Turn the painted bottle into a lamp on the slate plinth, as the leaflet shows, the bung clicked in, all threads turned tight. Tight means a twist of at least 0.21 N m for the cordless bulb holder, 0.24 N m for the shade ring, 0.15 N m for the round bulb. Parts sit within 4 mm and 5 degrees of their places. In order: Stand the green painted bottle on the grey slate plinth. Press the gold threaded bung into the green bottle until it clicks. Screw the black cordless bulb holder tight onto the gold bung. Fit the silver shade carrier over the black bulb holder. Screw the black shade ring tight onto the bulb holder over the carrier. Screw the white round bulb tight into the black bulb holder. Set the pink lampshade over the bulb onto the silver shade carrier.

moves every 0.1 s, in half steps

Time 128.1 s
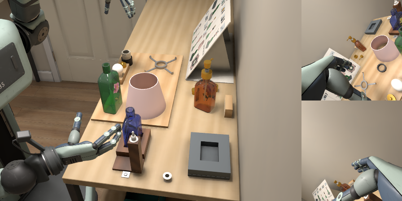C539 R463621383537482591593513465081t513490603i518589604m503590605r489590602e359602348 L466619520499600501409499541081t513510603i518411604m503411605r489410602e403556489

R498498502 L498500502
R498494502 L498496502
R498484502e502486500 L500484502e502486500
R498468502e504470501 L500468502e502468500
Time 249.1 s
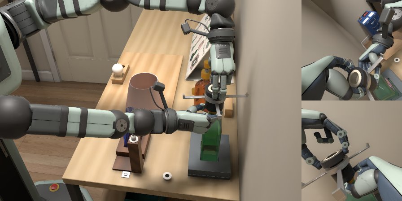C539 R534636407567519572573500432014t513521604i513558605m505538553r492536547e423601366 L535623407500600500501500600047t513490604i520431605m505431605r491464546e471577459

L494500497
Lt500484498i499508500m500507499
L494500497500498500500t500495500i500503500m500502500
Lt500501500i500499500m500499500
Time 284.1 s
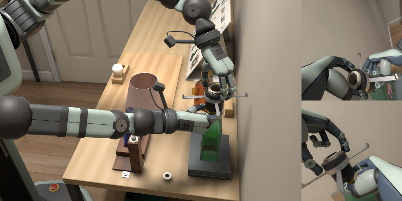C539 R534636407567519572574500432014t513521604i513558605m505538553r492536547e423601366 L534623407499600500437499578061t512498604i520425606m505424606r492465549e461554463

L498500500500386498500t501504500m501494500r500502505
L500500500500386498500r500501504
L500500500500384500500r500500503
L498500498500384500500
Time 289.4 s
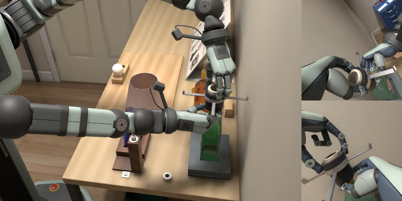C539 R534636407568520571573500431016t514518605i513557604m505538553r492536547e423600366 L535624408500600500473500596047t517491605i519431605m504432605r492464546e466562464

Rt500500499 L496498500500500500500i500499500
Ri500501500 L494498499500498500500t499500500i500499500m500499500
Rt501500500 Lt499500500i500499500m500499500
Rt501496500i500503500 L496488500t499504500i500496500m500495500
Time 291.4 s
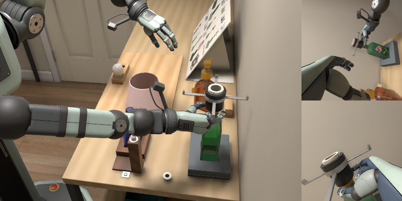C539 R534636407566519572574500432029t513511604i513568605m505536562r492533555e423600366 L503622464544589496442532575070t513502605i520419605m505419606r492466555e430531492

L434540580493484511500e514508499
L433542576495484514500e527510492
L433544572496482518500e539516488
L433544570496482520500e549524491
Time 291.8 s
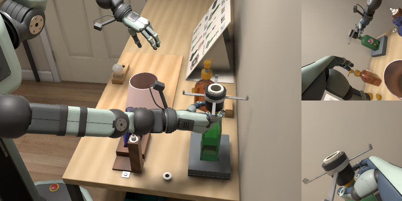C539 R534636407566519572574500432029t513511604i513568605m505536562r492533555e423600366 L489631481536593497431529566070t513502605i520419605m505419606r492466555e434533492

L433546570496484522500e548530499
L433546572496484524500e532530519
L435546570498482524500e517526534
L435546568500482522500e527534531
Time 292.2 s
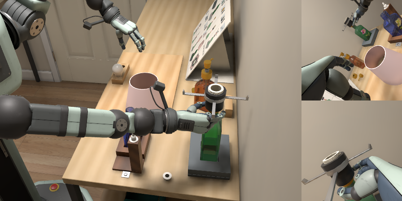C539 R534636407566520572574500432029t513511604i513568605m505536562r492533555e423600366 L475641496520598498419518556070t513502605i520419605m505419606r492466555e440539495

L436548564500482522500e534540527
L440550561500484522500e525540534
L445552555500484520500
L451552548500484516500
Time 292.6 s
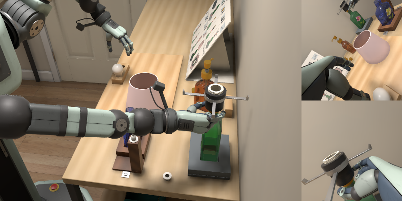C539 R534636407566520572574500432029t513511604i513568605m505536562r492533555e423600366 L462652509505600499411505545070t513502605i520419605m505419606r492466555e445547503

L467550531501486510500
L485542515502490504500
L494524501
hold
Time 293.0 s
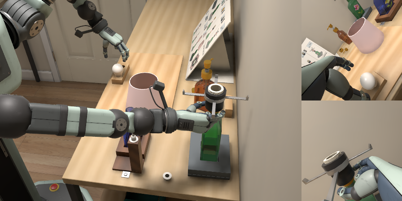C539 R534636407566520572574500432029t513511604i513568605m505536562r492533555e423600366 L458660514500600500408500538070t513502605i520419605m505419606r492466555e446554510

hold
hold
hold
hold
L500498500
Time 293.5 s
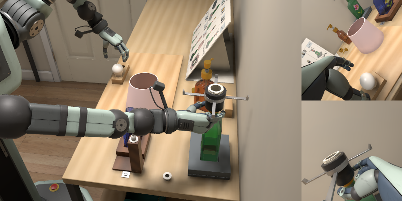C539 R534636407566519572574500432029t513511604i513568605m505536562r492533555e423600366 L457660514500600500408500538070t513502605i520419605m505419606r492466555e446554510

L500498500
hold
L498498500
hold
Li500501500
R496496500t500504500i500496500 L496510498t499497500i500503500m500503500
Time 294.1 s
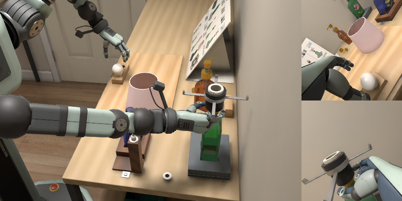C539 R534636407566519572574500432029t513511604i513568605m505536562r492533555e423600366 L458660514500600500408500538070t513502605i520420605m505419606r492466555e446554510

Rt500508500i500492500 L496528496t500492501i500504501m500504500r500500499
Rt500510500i500490500 L496540496t500501500i500501500m500500499r499500500
R496498502t500511500i500489500 L496544498t500501500m500501500r499500500
Rt501508499i501491498 L496538498t500484499i499508500m500508499r500500499
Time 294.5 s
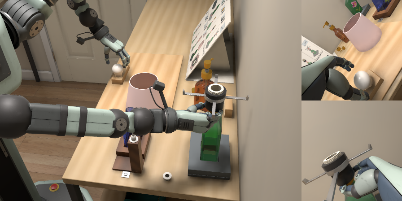C539 R534636407567520572573500432017t512519605i513560606m505536562r492533555e423600366 L458668513500600500408500538065t513499605i520422606m505422605r491466555e447560515

Rt502516495i502482494m500500498r500500498 L498528498t500500499i500501500m500501500r501500500
Rt502518494i503481493m500500497 L498516498t500503499
Rt502521494i503479493r500500497 Lr500500501
Rm500500497
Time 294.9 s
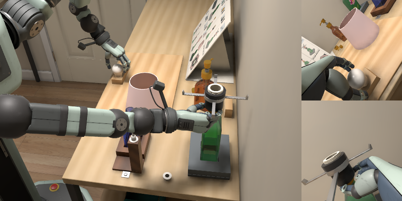C539 R534636407567520572573500432015t512519604i513558605m506536559r492534553e423600366 L458672513500600500408500538061t513497604i520424606m505423605r492466555e447563517

R494498499r500500498
R496500500m500500497r500500498 L496498500
R496502498
Rm500500497r500500498
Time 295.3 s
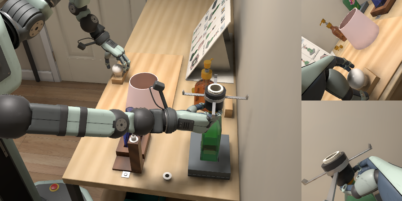C539 R534636407567519572574500432015t512520604i513558605m506536556r492534550e423601366 L458672513500600500408500538063t513499604i520423606m505423605r492466556e447564517

Rr500500498
Rt503525492i504475491r500501498
Rt503529489i504471488m500501499
Rt501526491i500474490m500501499r500501499
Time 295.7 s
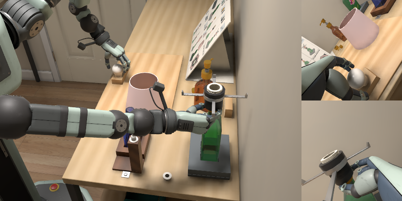C539 R534637407566520572574501432015t516519604i520557605m506537554r492534548e423601366 L458672513500600500408500538063t513499604i520423606m505423605r492466556e446564517

Rt500530489i498472488m500501499r500501499
Rt502534486i499468485
R496492498t502538482i499465481r500501499
Rt505534485i504467484
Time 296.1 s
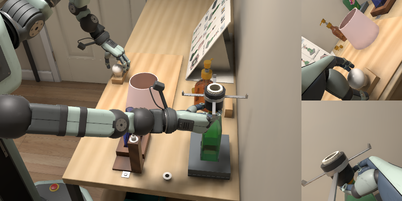C539 R534636407567519572573500432015t512520604i514557605m506538553r492535547e423600366 L458672513500600500408500538063t513499604i520423606m505423605r492466556e446563517

Rt505535484i505466483
Rt505528490i504473489m500501499r500501499
Rt504523493i503477492
Rt505529488i505471488 Lt500496500i500501500m500503500
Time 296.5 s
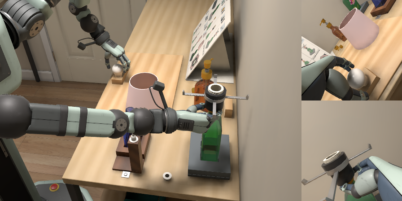C539 R534636407567519572574500432016t513520604i514558605m506538552r492537546e423600366 L458672513500600500408500538063t513499604i520423606m505423605r492466556e447564517

Rt504533486i506468485r500500501 Lt500493500i500505500m500506500
Rt503530488i504471487 Lt500490500i500508500m500509500
Rt503525492i504475491 Lt500489500i500510500m500510500
Rt504529489i505471488 Lt500488500i500511500m500511500
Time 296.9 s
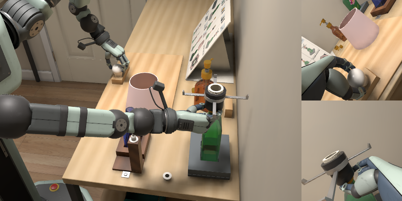C539 R534636407567520572574500432015t514520604i515558605m506539552r492537547e423600366 L458672513500600500408500538045t513489604i520431606m505432605r492466556e447564517

Rt502526491i502473490 Lt500490500i500511500m500511500
Rt502527490i501472489 Lt500501500i500501500m501500500
Rt503525491i503475490 Lt501494499i499501499m500501499r500500499
Rt504529489i505471488m500499500 Lt501488498i499503499m500503498r500500497
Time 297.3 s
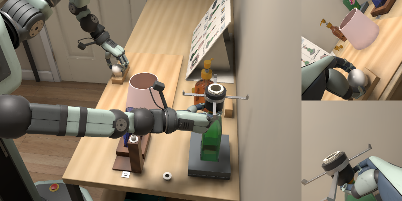C539 R534636407567519572574500432015t513520604i512558605m506539552r492537547e423600366 L458672513500600500408500538040t513487605i520434605m505435605r492466555e446563517

Rt505533486i507467485 Lt501487498i499505499m500505498
Rt505536483i507464481 Lt501486498i500508499m500507499
Rt504533485i506466483 Lm500507499r500500498
Rt505536483i507464481 L498492498r500500498
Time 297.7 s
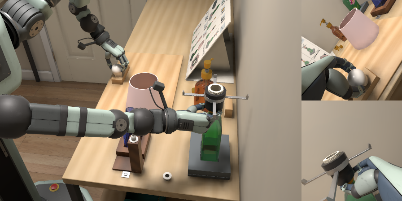C539 R534636407567519572574500432015t513521604i513558605m506538552r492537547e423600366 L458672513500600500408500538038t513486604i521435605m505435605r492466552e447563517

Rt505540480i507461478 L498474500i499507499r500500498
Rt505540479i508461477 L498456500500498500500
L498440498500496500500r500500498
L505432490500492500500
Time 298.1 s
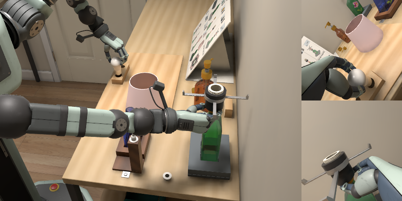C539 R534636407567519572573500432014t513521604i513558605m506538552r492537547e423600366 L458664513500600500407500537038t513486604i520435605m505435605r492466550e447557512

L525432474500488500500
L546434458500484500500r500499498
L559436447500484500500
L564438444500482500500
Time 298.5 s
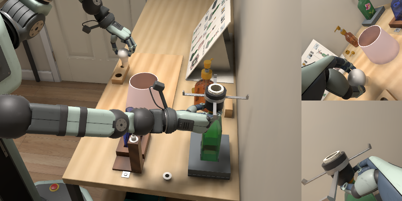C539 R534636407567519572573500432014t513521604i513558605m506538552r492537547e423600366 L469649504500600500403500526038t513486604i520435605m505436605r492465548e448544493

L566442442500482500500
L568442440498482500500r500499499
L570442440498482500500
L568440440500482500500
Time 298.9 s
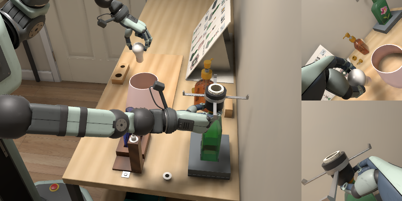C539 R534636407567519572574500432014t513521604i513558605m506538552r492537547e423600366 L484637492500600500401500513038t513486604i520435605m505436605r492464547e446537465

L568440438500482500500
L568442438500482498500
L568442438498482498500e473520407
L568442438498482500500
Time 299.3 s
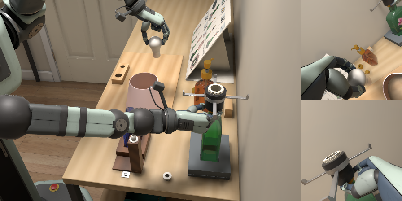C539 R534636407567519572574500432014t513521604i513558605m506538552r492537547e423600366 L500625479500600500400500500038t513486604i520435605m505436605r492464547e439538442

L566444436500482500500
L565446432500480500500e469498467
L561448427500480500500e469484493
L559446425500480498500e475482508
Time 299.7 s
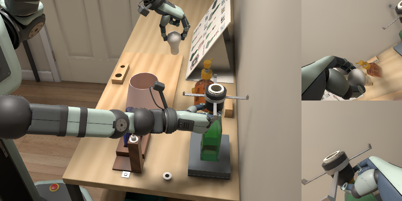C539 R534636407567519572574500432014t513521604i513558605m506538552r492537547e423600366 L514614464499600501401499486038t513486604i520435605m505436605r492464547e432539434

L558450423500482498500e487488511
L554452417498482498500e501496508
L548458412498480498500e510506497
L543464408500480498500e517514492
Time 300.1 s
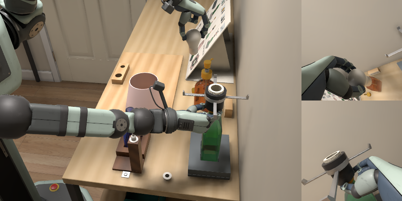C539 R534636407567519572574500432014t513521604i513558605m506538552r492537547e423600366 L526605446500600500404500472038t513486604i520435605m505436605r492464547e431537435

L534470401500482500500
L526476398500482500500
L520484397500482498500
L516490397500484498500
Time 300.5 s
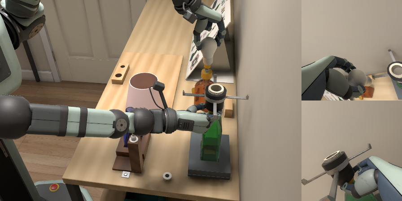C539 R534636407567519572574500432014t513521604i513558605m506538552r492537547e423600366 L532601424501600500409501459038t513486604i520435605m505436605r492464547e434543430

L513494401500484500500
L510502413500484500500
L506518438500486500500
L501526466500490500500
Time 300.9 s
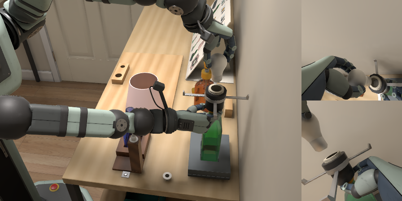C539 R534636407567519572574500432014t513521604i513558605m506538552r492537547e423600366 L535603408500600500414500449038t513486604i520435605m505436605r492464547e441552425

L499516486
hold
L496498502
hold
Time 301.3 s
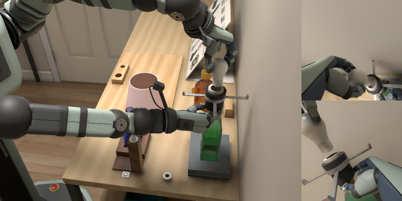C539 R534636407567519572574500432014t513521604i513558605m506538552r492537547e423600366 L535605407500600500414500448038t513486604i520435605m505436605r492464547e442554424

L496500500500500500500
Rt504539480i508460477 L496508500500500502500
L496516500500500504500
L496516502500500504500
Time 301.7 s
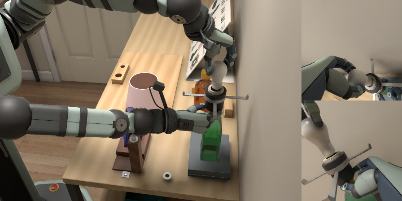C539 R534636407567519572574500432014t513521604i513558605m506538552r492537547e423600366 L535607407498600500414498448038t513486604i520435605m505436605r492464547e442555424

L496512500
L496510500500500502500
L496508500
hold
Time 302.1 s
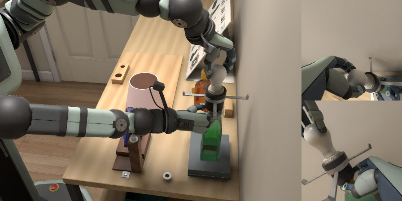C539 R534636407566519572574500432014t513521604i513558605m506538552r492537547e423600366 L535609408497600500414497448038t513486604i520435605m505436605r492464547e443556424

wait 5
L494498499
hold
hold
hold
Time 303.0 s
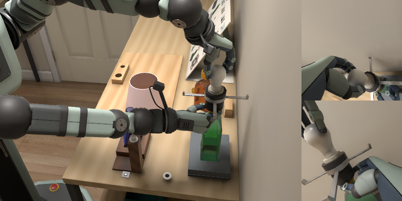C539 R534636407566519572574500432014t513521604i513558605m506538552r492537547e423600366 L534609408497600500414497448038t513486604i520435605m505436605r492464547e443556424

L496502500t501483497i499508499m500508498
L496506500500504500500t502475494i498512498m500512497
L496504500502524500500t502474493i498513498m500513496
L496502500502552500500t502473492i498514497m500514496
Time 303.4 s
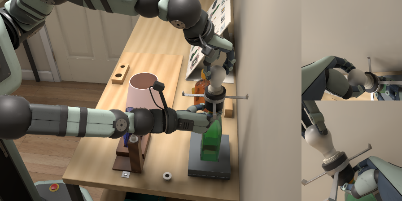C539 R534636407566519572574500432014t512521604i513558605m506538552r492537547e423600366 L534610407497600500413497451037t513486604i520435605m505436605r492464547e442555424

L498502500500580498500
L498502500500602498500
L496502500500612500500
L496502498500612500500
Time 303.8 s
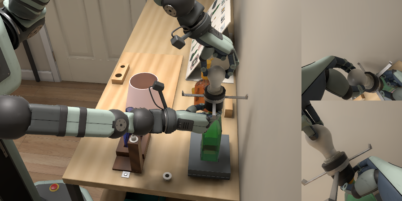C539 R534636407567519572573500432014t512521604i513558605m506538552r492537547e423600366 L534610407498600503402497521037t514485604i520436605m505436605r492464547e442547432

Rt504537482i507462479 L498502498500612500500
Rt504538481i507461478 L498502496500610500500
Rt504539480i507460477 L496502498498596500500
L494504499498580498500e575570575
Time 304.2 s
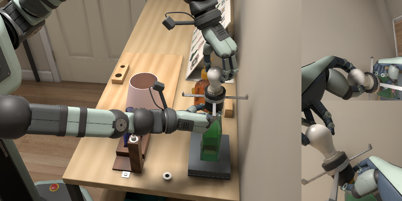C539 R534636407567519572573500432014t512521604i513558605m506538552r492537547e423600366 L534610407499600503445497583037t513486604i520436605m505436605r492464547e458554449

L494504497500572498500e570590565
L496502498500564498500
L500502502500556500500e545606514
L500502504500542500500
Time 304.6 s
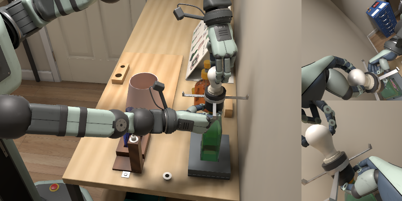C539 R534636407567519572573500432014t512521604i513558605m506538552r492537547e423600366 L535610407503600503489497599037t513486604i520436605m505437605r492464547e469572458

L492502501498522502500
hold
L492500501500500502500
hold
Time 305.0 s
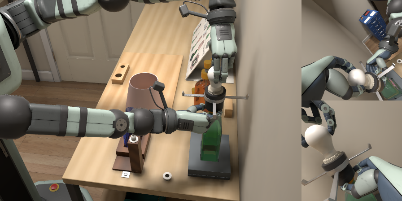C539 R534636407567519572573500432014t512521604i513558605m506538552r492537547e423600366 L535610407503600502500498600037t514486604i520436605m505436605r492464547e470576457

hold
Lt500485497i500507499m500507498
L494502499500498500500t500499500i500501500m500501500
Lt500501500i500499500m500499500
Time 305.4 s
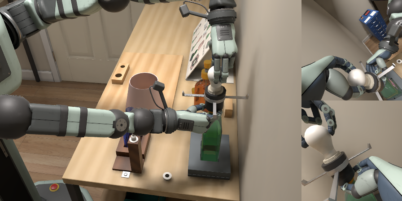C539 R534636407567519572573500432014t512521604i513558605m506538552r492537547e423600366 L535610407502600503499497600040t514488604i520435605m505436605r492464547e470576457

L494500499500494500500
L494500497500476498500i500499500m500499500
L492500497498460498500t501500500i500499500m500499500
L488500497498450500500t500503500i499495500m500496500e461410488
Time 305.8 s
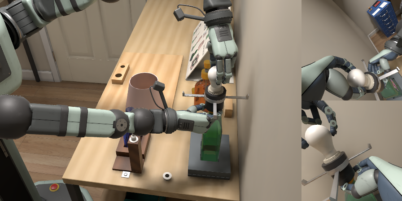C539 R534636407567519572573500432014t512521604i513558605m506538552r492537547e423600366 L535611407502600503479498598043t513490604i520434605m505434605r492464547e469570458

L490498499498442502500t500507500i500492500m500492500r500501504e443400466
L496496502500436500500t500509500i500491500m500492500r500502505e440416456
L498498502500430500500t500505500i500495500r500502506
Rt505539480i507460477 L498502502500414498500t500501500i500499500r500501505
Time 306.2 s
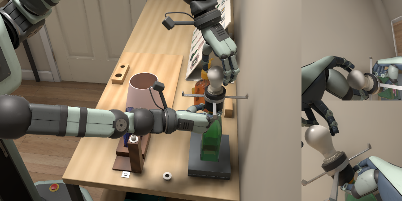C539 R534636407566519572574500432014t512521604i513558605m506538552r492537547e423600366 L534610407500600503441498581059t513497604i520425605m505426605r492466552e455550449

L498500502498398498500
L496498502498392498500
L496500500500392498500r500500501
Rt505535483i507463481 L498502500500392500500
